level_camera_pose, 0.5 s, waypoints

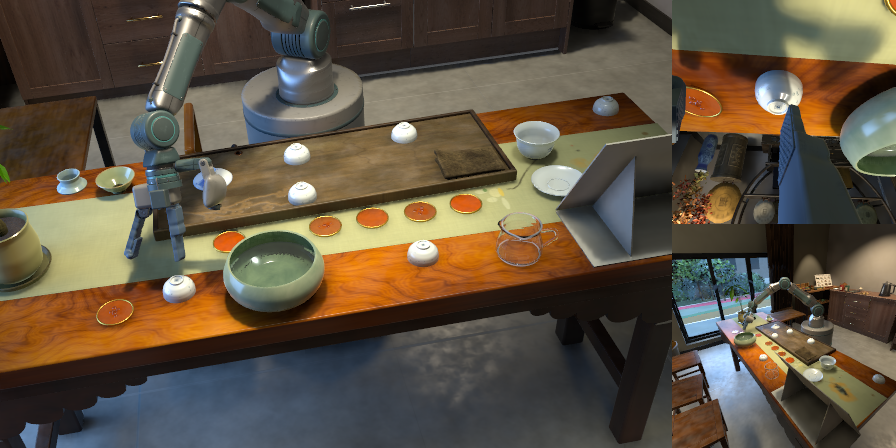R -379 931 1128, 8 87 -49, 99 -12 -5, 84. Base. Camera 977, -4 61 79, 100 6 0
R405733532508587451599488495084 B500500500

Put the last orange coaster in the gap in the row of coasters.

R383736508497586449596487474084
